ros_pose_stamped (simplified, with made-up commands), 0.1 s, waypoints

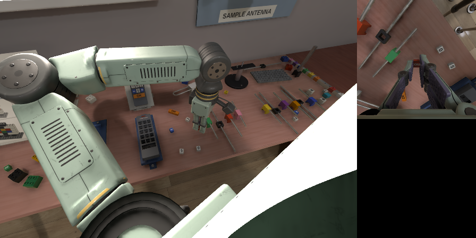R 434 -298 60, 0 0 -100, -42 91 0, 13. Base. Camera 218 -45 495, 51 -37 -78, -58 -81 0
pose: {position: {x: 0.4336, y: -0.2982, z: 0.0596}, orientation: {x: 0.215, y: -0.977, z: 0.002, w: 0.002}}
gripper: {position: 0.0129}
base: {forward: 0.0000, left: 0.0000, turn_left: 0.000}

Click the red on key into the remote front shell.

pose: {position: {x: 0.4625, y: -0.2670, z: 0.0800}, orientation: {x: 0.417, y: -0.909, z: 0.002, w: 0.001}}
gripper: {position: 0.0075}
base: {forward: 0.0006, left: -0.0007, turn_left: 0.000}
